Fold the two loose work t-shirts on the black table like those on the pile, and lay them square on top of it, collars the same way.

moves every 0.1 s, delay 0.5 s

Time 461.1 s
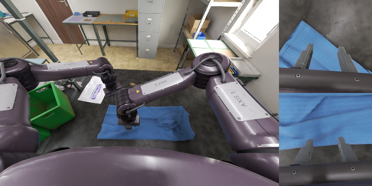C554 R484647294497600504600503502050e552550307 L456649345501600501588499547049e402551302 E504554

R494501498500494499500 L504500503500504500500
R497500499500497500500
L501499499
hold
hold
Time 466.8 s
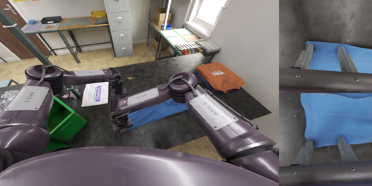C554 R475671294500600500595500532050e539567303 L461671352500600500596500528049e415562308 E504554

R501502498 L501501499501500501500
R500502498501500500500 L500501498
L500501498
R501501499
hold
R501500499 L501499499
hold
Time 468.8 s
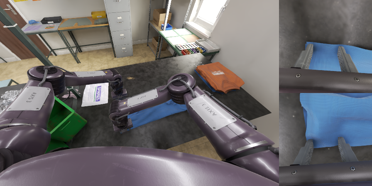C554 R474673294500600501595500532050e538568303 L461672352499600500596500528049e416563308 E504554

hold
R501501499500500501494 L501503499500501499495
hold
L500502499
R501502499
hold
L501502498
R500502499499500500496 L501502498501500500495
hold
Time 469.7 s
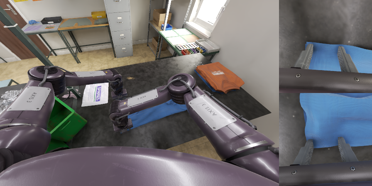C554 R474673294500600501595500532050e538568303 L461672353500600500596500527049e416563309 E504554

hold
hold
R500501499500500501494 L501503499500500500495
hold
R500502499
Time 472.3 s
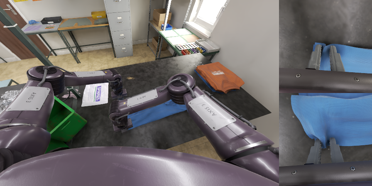C554 R474673294500600501595499532016e538568303 L461672353500600501596500527016e416563308 E504554

R500501498500500500494 L500503498500500500494
R500502498499500501494
R501502499 L500502498
hold
R501502499500500500500
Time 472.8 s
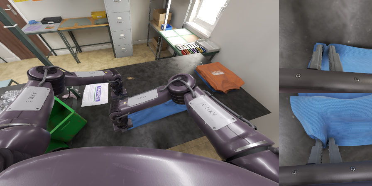C554 R474673294500600501595500532012e538568303 L461672353500600501596500528012e416563308 E504554

hold
hold
hold
hold
hold
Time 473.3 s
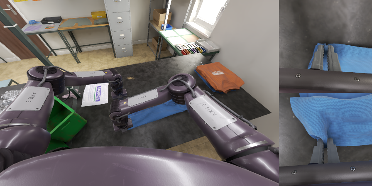C554 R474673294500600500595500532007e538568303 L461672352500600501596500528008e416563308 E504554

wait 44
R502499499 L500499499
R502495499 L501495499
R503490499499499500500 L501491499501500501500
R504486499 L502487499
R504485499 L503485499501500501500
R504486499500500501500 L503485500502499501500
R504486499 L504486500502499501500
R505487500 L505486501
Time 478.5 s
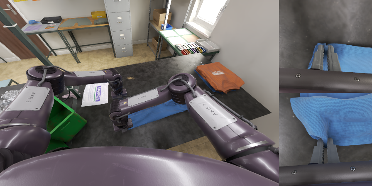C554 R475672294500600500595500532006e539568303 L461671352500600500596500528007e416563308 E504554

R505489500 L505488501501500501500
R504491500500500501500 L504492500
R502494500 L503495499
R501498499 L501497499500500501500
L500499499
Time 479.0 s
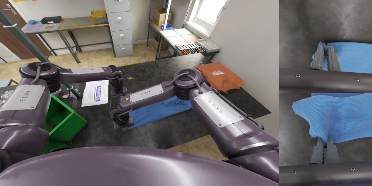C554 R476664294499600500595501532006e543563305 L462664353498600503596501528007e414559308 E504554

hold
hold
hold
hold
hold
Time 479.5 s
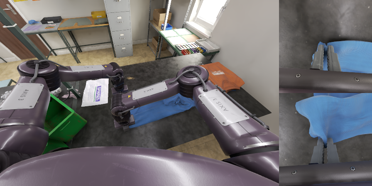C554 R478661295498600500595502532006e545561305 L463661353497600504596502528007e415557308 E504554

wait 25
R503494499 L503494499501500500500
R505488500499500501500 L505488500502499501500
R509482502 L508482501502499502500
R512479503500501501500 L512478502502500502500
R514479503500501501500 L514477503502500502500
R514479503499500502500 L514479503502499502500
R515481503499500502500 L514481503502499502500
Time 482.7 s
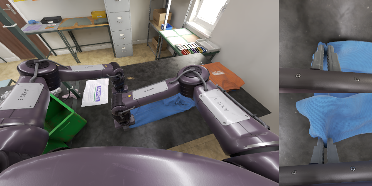C554 R479658295498600499595503532006e547560306 L464659353496600505596502529007e415556308 E504554

R515482504 L515482504502499502500
R517484504499500502500 L516483504502500502500e520487505
R518484504 L518484504503500502500e525480506
R520485504499501502500 L520484505503499502500e526481505
R520487505 L520485505502499502500e527485504
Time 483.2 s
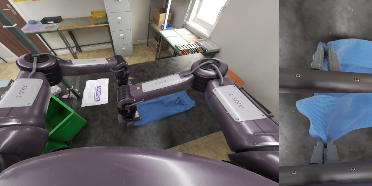C554 R484648297495600498595505531006e555555307 L470648355493599509595504530007e418553310 E504554

R518490504499500502500 L517490503502500502500e525489503
R513493503 L512493503e519493502
R506496501 L506495501
R501499499 L501498499
hold
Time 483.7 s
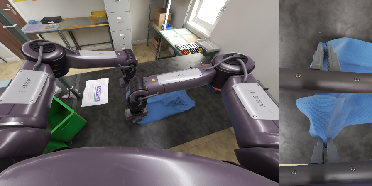C554 R494640300492600497595509530006e568550306 L479640359489599513595506531007e428544313 E504554

hold
hold
hold
hold
B500499500
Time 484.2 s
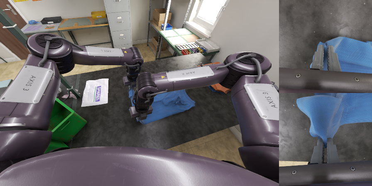C554 R498638301490599496595510530006e575548304 L484638360488598514595507531007e435540313 E504554

B503493500
B507484500
L503499500500499501500 B511473501
B514463500
B518455500
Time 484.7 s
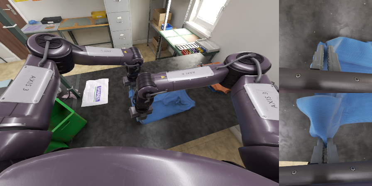C554 R498638301490599496595510530006e575548304 L483638360488598514595507531007e435540313 E504554

B521449500
B523444501
B523441501
B524440500
L500499498 B524440500
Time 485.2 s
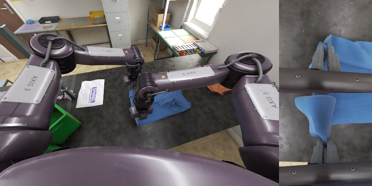C554 R500638302491599496595510530006e575548304 L485638360487598514594508532007e435541313 E504554

B524442500
B522446500
B519451500
B516458501
B513467501
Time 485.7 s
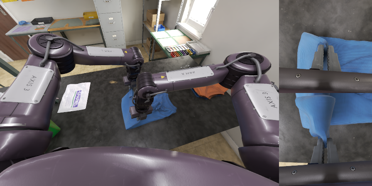C554 R498638301490599496595510530006e575548304 L484637360487598514594508532007e436540313 E504554

B510476500
B506486500
hold
hold
hold
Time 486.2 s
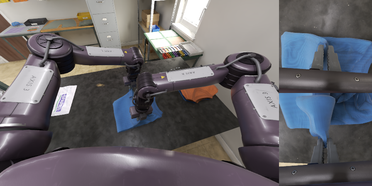C554 R498638301490599496595511530006e572548303 L483638359487598514594508532007e432540312 E504554

hold
hold
hold
hold
hold
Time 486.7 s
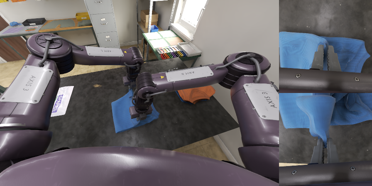C554 R498638301490599496595510530006e575548304 L483637360487598514594508532007e435540313 E504554

hold
hold
hold
R503502500 L503502500
R506506501500500501500 L505506501501500501500
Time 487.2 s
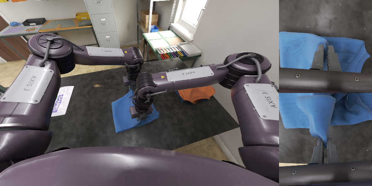C554 R498638301490599496595510530006e575548304 L483638360487598514594508532007e435541313 E504554

R508509502500500502500 L508509501
R510511502500500502500 L510511501501500502500
R510513502500501502500 L510513502501500502500
R511514502500501502500 L510514502501500502500
R510515502499500503500 L510515502
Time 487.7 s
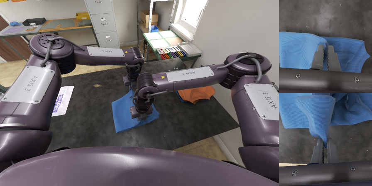C554 R499639302490599496595510530006e576549304 L484638360487598514594508532007e436541313 E504554

R510515502499500503500 L510515502501500501500
R509515503500500502500 L509515502501500502500
R509515502500500502500 L508515501501500502500
R509515502499500503500 L508516501501500501500
R508515502499500503500 L507516501501500501500
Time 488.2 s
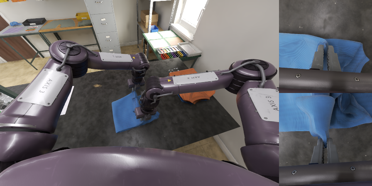C554 R504646303486599496594514530006e582552302 L489646362483597515594511532007e444546314 E504554

R507516502499500503500 L507516501501499502500
R507516502500500503500 L506516501
R506516501500500503500 L505516500501500501500
R504515501499500502500 L503515500501500501500
R503512500499500502500 L501512499501500501500
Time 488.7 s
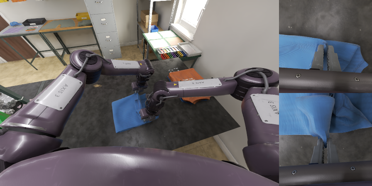C554 R509654305481598494594520529006e589557299 L494655363481597517594513532007e453552314 E504554

R501508500 L501508499
hold
hold
R499499499
L498500499
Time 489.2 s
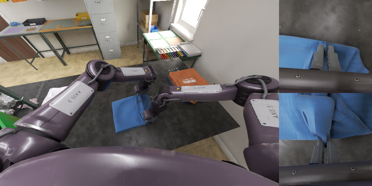C554 R513663307476597492592525529006e593563296 L497664364478596517593515533007e462560311 E504554

hold
L499499498
hold
hold
R498499500
hold
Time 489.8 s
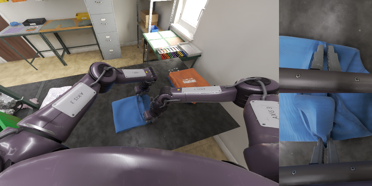C554 R513665307476597492592526529006e594564295 L498666365478596518593516533007e464562311 E504554

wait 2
R500500499500500500507 L500500498500500500506
R501501500500500499518 L501501498500500500517
R502501501 L501501498
R502501501501500498500 L502500499501500499500
R503501501501501498500 L502501499501500498500
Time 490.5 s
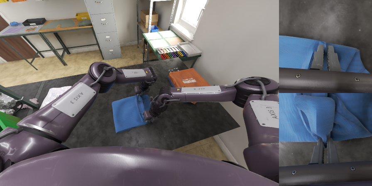C554 R513665307476597492592526529006e594564295 L498666364478596518593516533007e464562311 E504554

R503500501501501498500 L501501498
R503500501501500498500 L501500498
R502501500 L502500498501501499500
R504501501500500498500 L504500499501501498500
R507501502501500497500 L508500502501500497500
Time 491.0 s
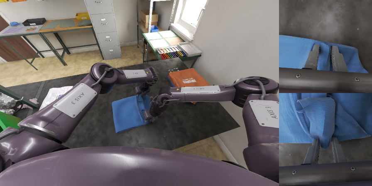C554 R514666308478597493593523529024e593564295 L499667364479596518593514533024e464563310 E504554

R510500502501500496500 L512501502501501497500
R513500503501500495500e497493503 L513501503502501496500
R514501504502500494500 L516500504503502495500
R514501504503500493500 L517500504503502494500
R515501503503500492500 L516500503503502493500
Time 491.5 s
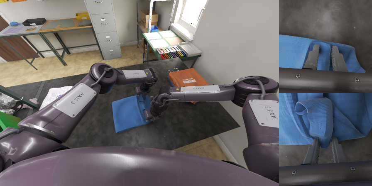C554 R516666309481598494594520529024e593563296 L501667365481596520594512533024e464563311 E504554

R514500504503500491500 L514500503504502493500
R512500503502500491500 L510500502504502493500
R510499502502500492500 L507498501503502493500
R506499501503500492500 L503493501502501495500e488501503
R504497500502500493503 L500487500502501497504
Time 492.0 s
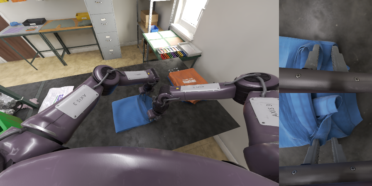C554 R524667311492600498595509529024e592561297 L510668367490597524595502530024e466564310 E504554

R501489500501500495500 L498479498
R499480499501500498505 L498472498500500500506
R498474498 L498474498
R498473498500500500503 L497479497499500500503
R496477499 L494484497498500499500
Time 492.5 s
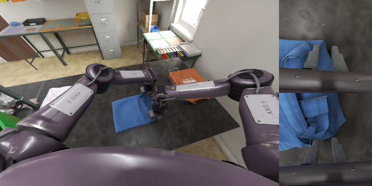C554 R530667313507600502595493530024e587559299 L515666369502596529596490527024e460564311 E504554

R494484498500500499503 L491487496497500498500
R490487497 L489488495497500498500
R486488496500500499503 L486489493497500498505
R482489495e478480508 L482490492497500499500
R480490494500500499503e472476509 L480491491497500499503
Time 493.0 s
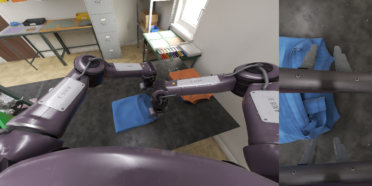C554 R529655313510599503595490530032e587554300 L514654368502596529596489527033e454557313 E504554

R477490493e473484507 L478492490496500498500
R474492492500500499500e470487506 L475493489496500498500
R472493493e469490506 L474494489497500499500
R472494493501500499504e470493505 L475495489498500499504
R475497492e472496503 L478497490498500499500
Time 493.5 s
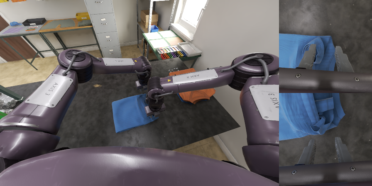C554 R523649311511599504595489530041e581548302 L507649365505597524595488527041e445552314 E504554

R479498493e476498501 L480498491498500499500
R482498495e479494500 L484498493498500499500
R486499496e481491499 L488498494
R493500497500500500500e488493499 L494499496
R499499498e497499500
